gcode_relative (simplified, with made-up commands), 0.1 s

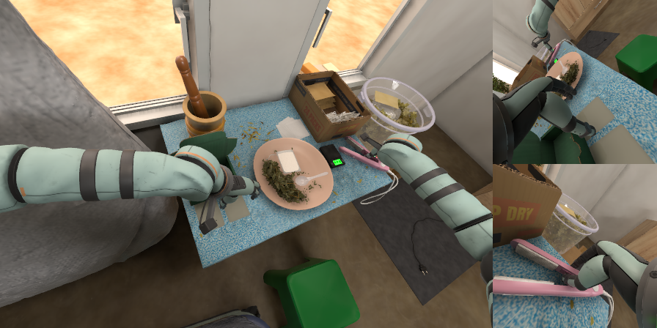R 580 -624 16, 20 -5 -98, 33 -94 12, 6, tips 15 25 104, 13 49 105, 5 38 53. L 498 -124 60, -1 0 -100, -15 99 0, 67, tips 13 1 105, 18 -79 105, 4 -79 106. Base. Head -17 30. Camera 342 -28 534, 46 -26 -85, -25 -96 15

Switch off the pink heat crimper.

T1 G91 G1 X0.3 Y-0.6 Z-0.2 A0.2 B0.9 C-1.7 S6.3
T1 M100 (thumb) 0.1 -2.7 0.5
T1 M100 (index) -0.4 2.1 0.5
